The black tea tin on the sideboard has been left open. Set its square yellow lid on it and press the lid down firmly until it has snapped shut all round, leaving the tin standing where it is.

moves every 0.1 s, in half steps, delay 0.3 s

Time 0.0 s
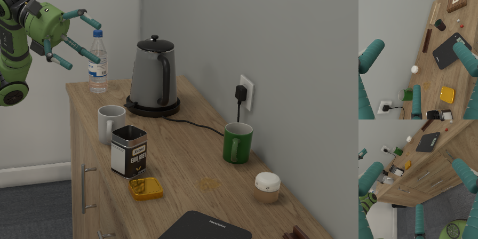C525 R396617441586530541534525409102e321664412 L464600542582530452444533424102e403645600

hold
L502510502500498502500
L506524508502496504500
L514548516502492508500
L522572524504486514500
L529594530504480520500
L533610535508474526500
L535616537508470528500
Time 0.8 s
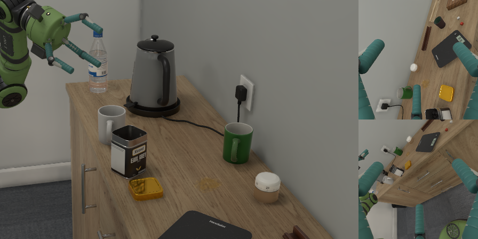C525 R396617441586530541534525409102e321664412 L465606544583533455445532423102e401649599

L535616539509468530500
L533612537509468530500
L531608537509468532500
L531606535511468532500
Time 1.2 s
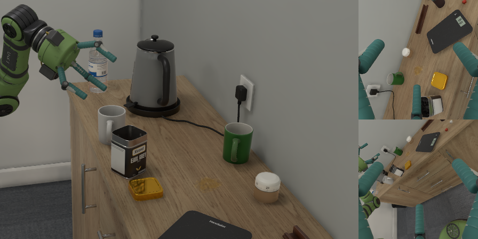C525 R396617441586530541534525409102e321664412 L471624550583547469453528416102e396654599

L531606535511468532500
L531606533511468532500
L533606535509468530500
L533610535509468530500
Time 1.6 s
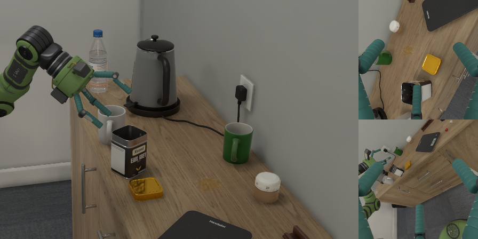C525 R396617441586530541534525409102e321664412 L477644556576563488465525410102e395654599

L535614537509468530500
L535612535508472528500
L535600531506476522500
L528580524504484516500
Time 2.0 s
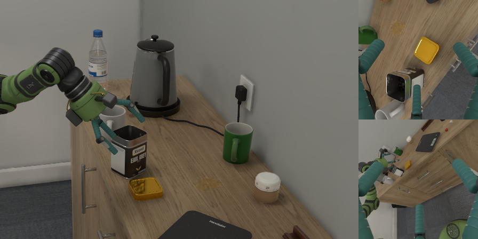C525 R396617441586530541534525409102e321664412 L483663562564577506479524405102e399651599

L520556516502490510500
L512532510502494506500
hold
L502504500
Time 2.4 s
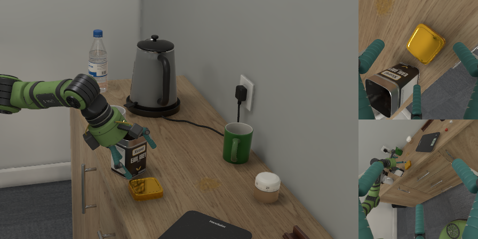C525 R396617441586530541534525409102e321664412 L488680568551584517489526404102e403651596

hold
hold
L506510502
L512524504
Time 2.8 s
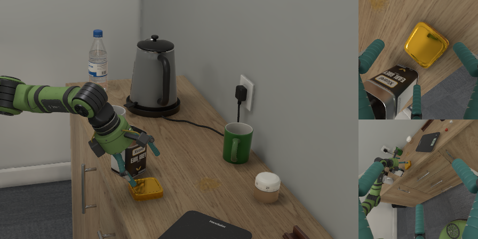C525 R396617441586530541534525409102e321664412 L489683569549585519490527404102e404651595

L520540508
L526548510
L524546510
L522536508
L516526506
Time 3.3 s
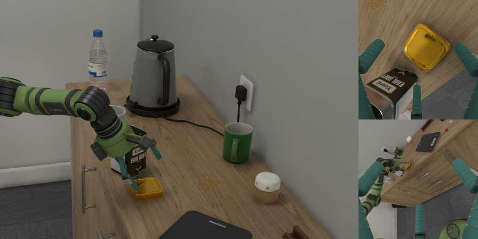C525 R396617441586530541534525409102e321664412 L492687569549585518490526404102e404652593

L514522506
hold
hold
L500502500
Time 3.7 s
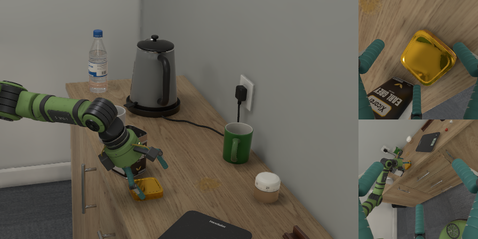C525 R396617441586530541534525409102e321664412 L495694571549585519490526404102e405653591

L500500500500500500460
L500500500500500500460
L500500500500500500462
hold
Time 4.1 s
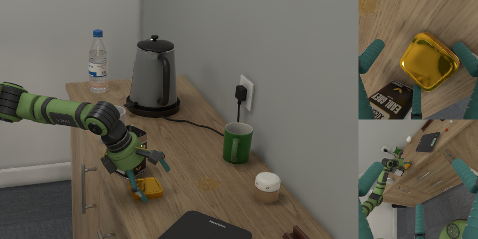C525 R396617441586530541534525409102e321664412 L496695571549585518490526404102e405654591

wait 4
L500488500
L500474498
L502452498
L502432496
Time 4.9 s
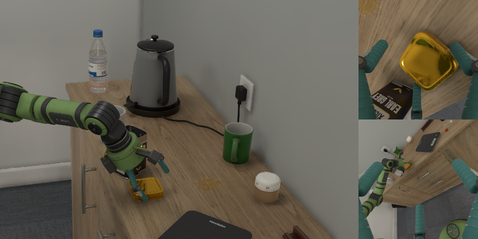C525 R396617441586530541534525409102e321664412 L496695571549585518490526404094e405653591

L504410496500492500500
L504394496500482500500e536448501
L500384500500472500500e542432501
L496386510500466500500e538414511
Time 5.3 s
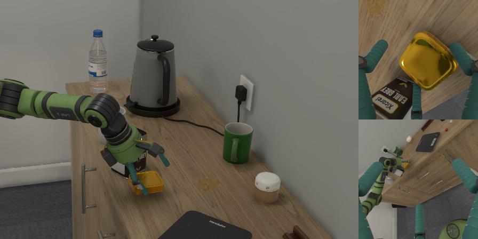C525 R396617441586530541534525409102e321664412 L496686571550585518490527404094e408649592

L481404538500464500500e519402532
L465428569500462500500e495418544
L454462589500462500500e471460547
L450488595500466502500e461502537
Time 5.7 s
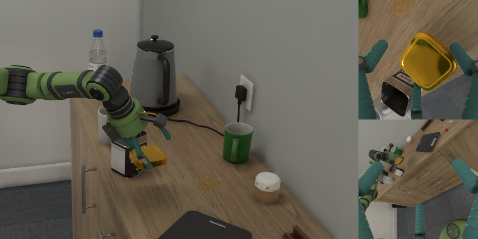C525 R396617441586530541534525409102e321664412 L496667571546585526506527404094e414636594

L454506591500470502500e459520531
L459510583500476502500e459516531
L467510565502484500500e466510525
L477506546502490500500e472508518
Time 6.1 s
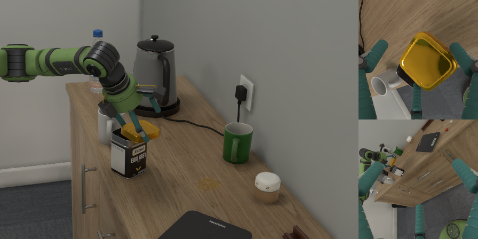C525 R396617441586530541534525409102e321664412 L489660586539585535527526407094e408632601

L486504526
hold
hold
L500500500
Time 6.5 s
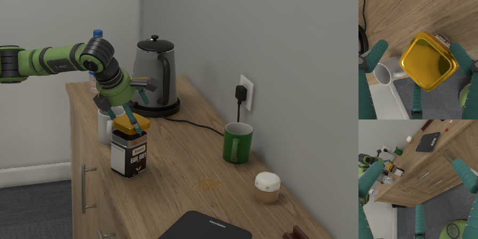C525 R396617441586530541534525409102e321664412 L483661596536585539536526410094e403634605

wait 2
L494500488e498492504
L486502474e498486506
L475504452e498486506
L465508439e500490504
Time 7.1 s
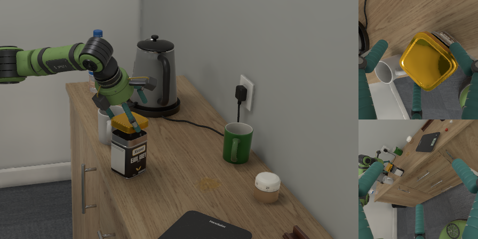C525 R396617441586530541534525409102e321664412 L483661597535585539536527411094e403634605

L463512435e502490502
L467516443498500500500e502482504
L479520462
L490524482
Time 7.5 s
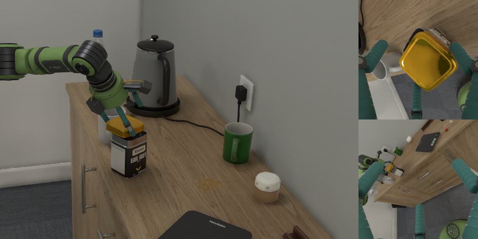C525 R396617441586530541534525409102e321664412 L478662589536585540536527411094e403632606

L498526494
L500526500
L500524500
L500524500
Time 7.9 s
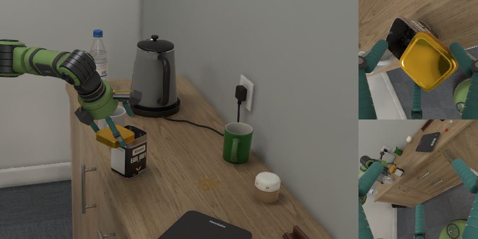C525 R396617441586530541534525409102e321664412 L475666583536585539536526410094e403630606

hold
L500512502
hold
L500504502
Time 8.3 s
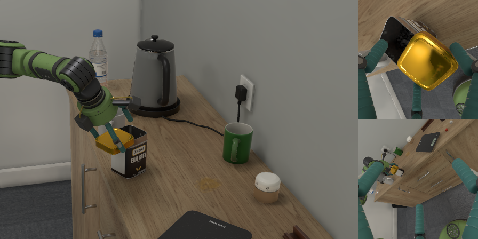C525 R396617441586530541534525409102e321664412 L475669582536585539536526411095e403631606

hold
hold
L502492502
L504480504498500502500
L510464514492500506500
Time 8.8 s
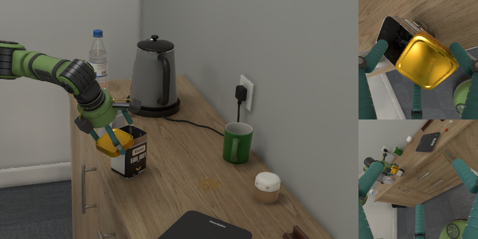C525 R396617441586530541534525409102e321664412 L475670583536585539536526410095e402631606

L514458526486500512500
L521466538480500518500
L525482548478500520500
L529496552478500520500
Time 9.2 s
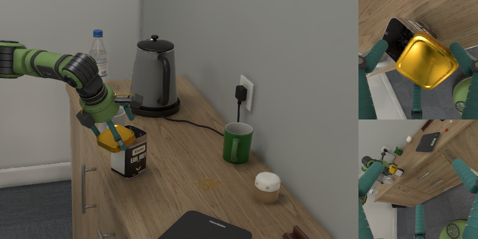C525 R396617441586530541534525409102e321664412 L476665585533587536535524409095e403630606

L529504552480500516500
L525506544486500512500
L519504534492500506500
L512502520
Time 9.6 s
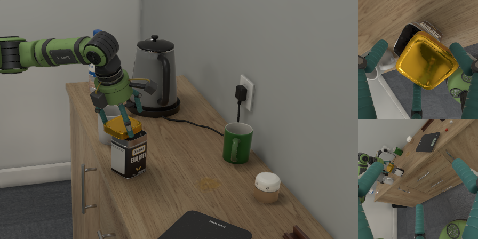C525 R396617441586530541534525409102e321664412 L481663593521595523533516407095e405626605

hold
L502500502500498500500
hold
hold
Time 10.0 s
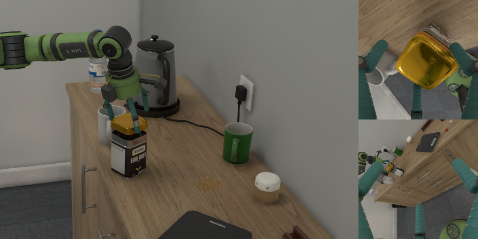C525 R396617441586530541534525409102e321664412 L483664598519596520532513406095e407624605

L498510500
L498520500498500502500
L498526500
L500526500
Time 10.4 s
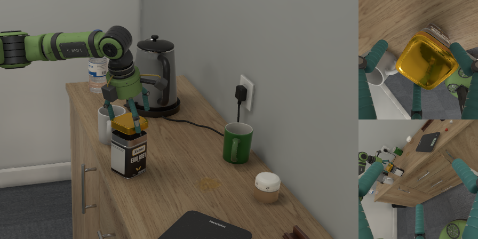C525 R396617441586530541534525409102e321664412 L483664598519596520533513407095e407624605

L502524500
L500522500
L500520500
L500520498
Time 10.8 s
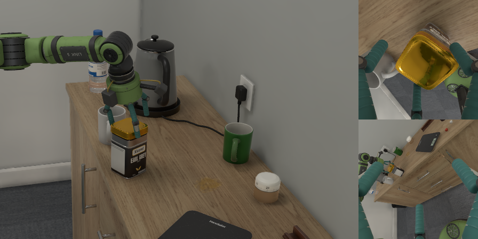C525 R396617441586530541534525409102e321664412 L483669598518597519533513406095e406625605

hold
L500506500
hold
hold
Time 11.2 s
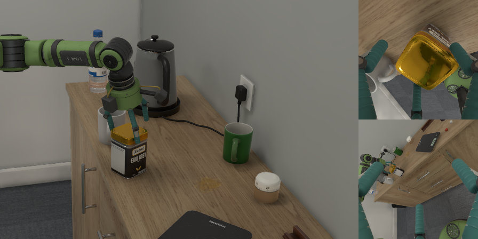C525 R396617441586530541534525409102e321664412 L483672598518597519533513406095e406626605

hold
hold
L500502500500500500510
hold
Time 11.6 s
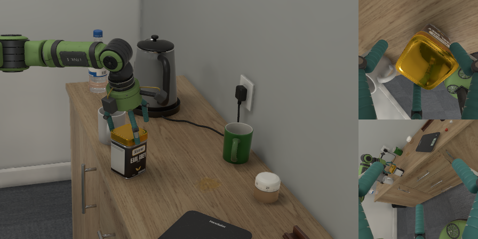C525 R396617441586530541534525409102e321664412 L483672598518597519533513406095e406626605

hold
hold
L500494500
L500484500
L500472500
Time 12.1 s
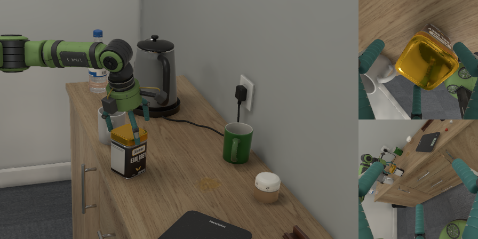C525 R396617441586530541534525409102e321664412 L483672598517597519533513406102e406626605

L500464500
L500462498
L498466498
L498474496500500500460
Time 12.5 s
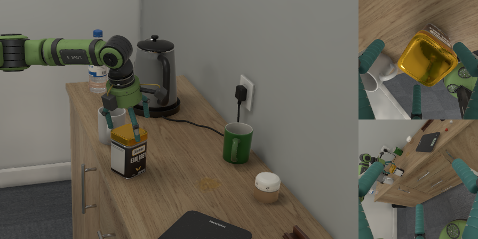C525 R396617441586530541534525409102e321664412 L483669598518597519533513406102e406625605

L496486496500500500460
L498494496500500500460
L498502498500500500460
L498508498500500500460
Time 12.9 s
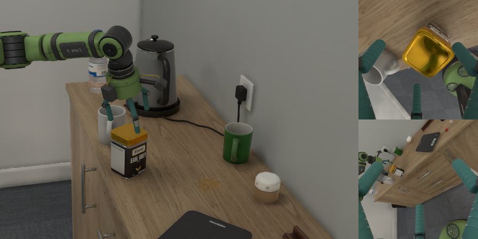C525 R396617441586530541534525409102e321664412 L483663597518597519533513406083e407624605

L496514498500500500460
L498518498500500500460
L498520500500500500460
L500524500
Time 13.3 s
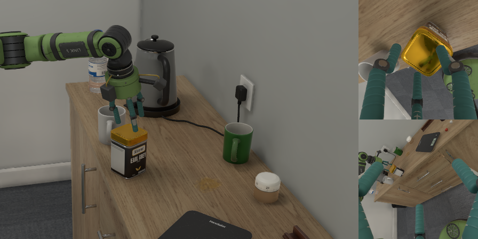C525 R396617441586530541534525409102e321664412 L482664597518597519533512406041e406625605

L500528500
L500530500
L500530500
L500540502
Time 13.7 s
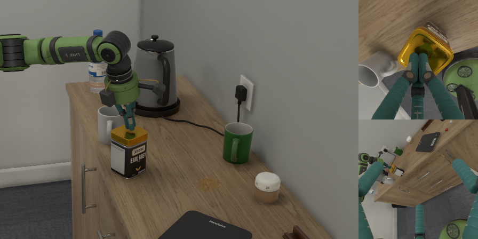C525 R396617441586530541534525409102e321664412 L482668596518597519533512406002e406626605

L500550502
L500556502
L500560502
L500562502
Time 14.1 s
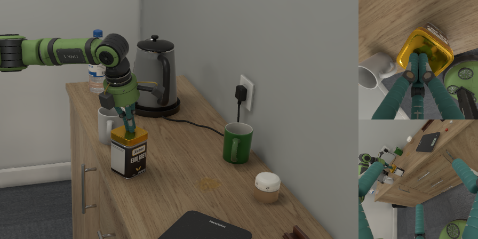C525 R395617440586530541534525410102e321664412 L482668596520596520533513406002e406626605

hold
hold
hold
L500548502
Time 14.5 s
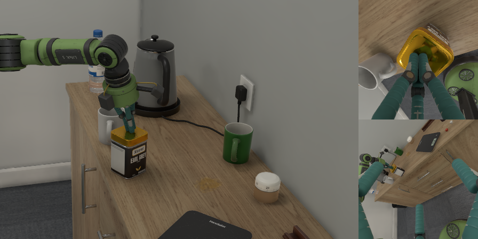C525 R394617440586530541534525410102e321664412 L482669596521596521533513407002e406626605

L500534502
L500506502
L498476500498500506540
L488442494498500504540
L476410482500500500540
L451406467500500498540
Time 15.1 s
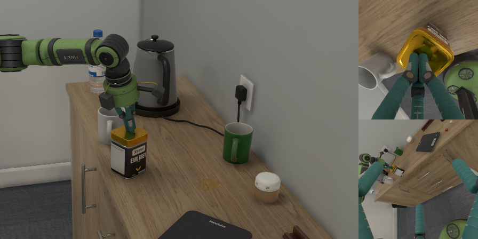C525 R396617440586530541534525409102e321664412 L482669596518596519533513406002e406626605

L435422457500500500540e488504508
L433442455500500502540e486502510
L441456461500500502535e484488514
L455468469e486478514
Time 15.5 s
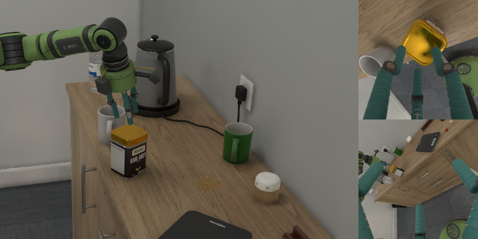C525 R396617441586530541534525409102e321664412 L477655593518596519533512406057e405626606

L468478477e490472512
L482488486
hold
hold
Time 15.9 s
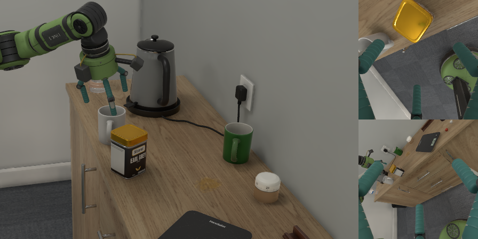C525 R396617441586530541534525409102e321664412 L467647586518596519532512406102e403623608

hold
hold
hold
hold
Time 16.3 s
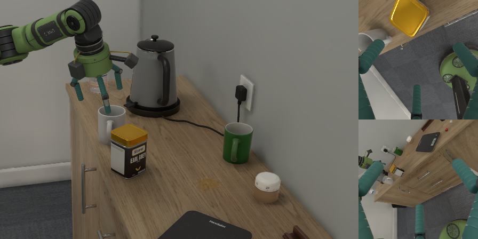C525 R396617441586530541534525409102e321664412 L466646585518597519532513406102e403622608

hold
hold
hold
hold
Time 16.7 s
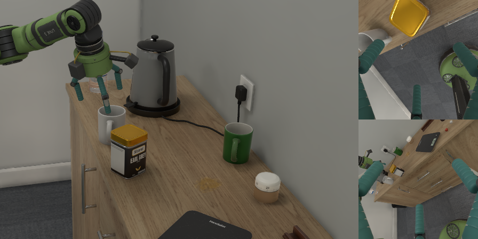C525 R396617441586530541534525409102e321664412 L466646585518597519532513406102e403622608

hold
hold
hold
hold
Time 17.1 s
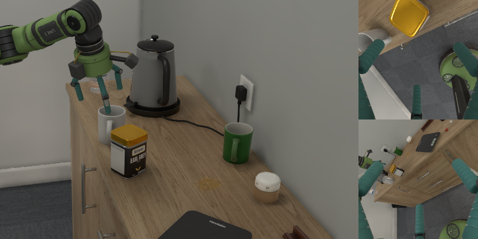C525 R396617441586530541534525409102e321664412 L466646585518597519532513406102e403622608

done
